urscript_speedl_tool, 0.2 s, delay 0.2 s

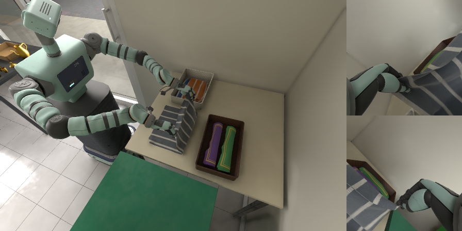R -42 658 392, 45 87 -19, 81 -49 -33, 0, tips 11 40 103, 18 35 103, 3 38 104. L 60 682 637, 45 88 -18, -81 48 33, 0, tips 11 -36 105, 19 -42 106, 1 -41 106. Base. Camera 838, -5 79 61, 100 7 0

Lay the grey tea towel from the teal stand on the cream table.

speedl(in_tool([-0.001, -0.131, 0.021, 0.00, 0.00, 0.00]), a=5) # right
rq_move(255) # right
set_thumb([0.000, 0.000, 0.000]) # right
set_index([0.000, 0.000, 0.000]) # right
set_middle([0.000, 0.000, 0.000]) # right
speedl(in_tool([0.001, 0.122, 0.016, -0.03, 0.00, -0.01]), a=5) # left
rq_move(255) # left
set_thumb([0.000, 0.000, 0.000]) # left
set_index([0.000, 0.000, 0.000]) # left
set_middle([0.000, 0.000, 0.000]) # left
set_base([0.000, 0.000, 0.00])
